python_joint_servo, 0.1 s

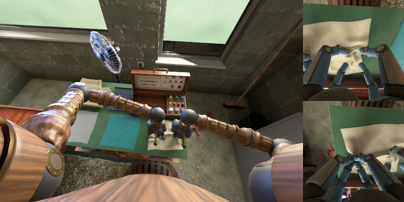R joints 71 54 -128 135 40 -94 30, 359 -165 886, 0 0 -100, 71 71 0, 2, tips 0 -7 178, 11 1 179, -2 14 177, -8 3 177. L joints 29 61 -119 124 50 -85 59, 363 -9 878, 0 0 -100, -71 71 0, 59, tips 0 40 179, 39 0 179, 0 -39 179, -39 0 179. Torso joints 477. Camera 103 2 1708, 53 4 -85, 7 -100 0
right.servo_j([1.243, 0.936, -2.226, 2.363, 0.691, -1.646, 0.521])
right.gripper.move(0.002)
right.move_thumb(0.000, -0.007, 0.178)
right.move_index(0.011, 0.001, 0.179)
right.move_middle(-0.002, 0.014, 0.177)
right.move_ring(-0.008, 0.003, 0.177)
left.servo_j([0.515, 1.067, -2.082, 2.170, 0.871, -1.486, 1.032])
left.gripper.move(0.059)
left.move_thumb(0.000, 0.040, 0.179)
left.move_index(0.039, 0.000, 0.179)
left.move_middle(0.000, -0.039, 0.179)
left.move_ring(-0.039, 0.000, 0.179)
torso.move(0.477)

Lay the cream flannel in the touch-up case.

right.gripper.move(0.000)
right.move_thumb(0.000, 0.017, 0.162)
right.move_index(-0.023, 0.000, 0.153)
right.move_middle(0.000, -0.016, 0.156)
right.move_ring(0.023, 0.000, 0.153)
left.gripper.move(0.064)
left.move_thumb(0.000, 0.041, 0.179)
left.move_index(0.042, 0.000, 0.179)
left.move_middle(0.000, -0.042, 0.179)
left.move_ring(-0.042, 0.000, 0.179)
